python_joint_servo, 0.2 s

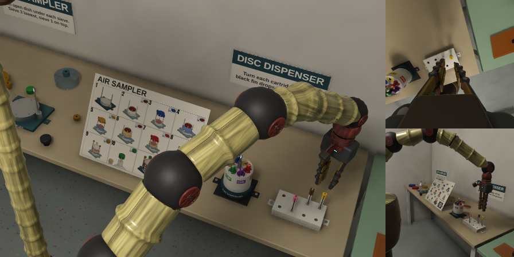R joints 7 45 18 59 1 58 -10, 782 -88 951, 0 1 -100, 4 -100 -1, 25. Torso joints 263. Base. Camera -258 -481 2105, 53 49 -69, 71 -70 5
arm.servo_j([0.120, 0.782, 0.320, 1.025, 0.011, 1.006, -0.168])
arm.gripper.move(0.025)
torso.move(0.263)
base.move(0.000, 0.000, 0.000)

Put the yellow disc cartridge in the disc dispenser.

arm.servo_j([0.127, 0.806, 0.336, 1.020, 0.008, 0.959, -0.095])
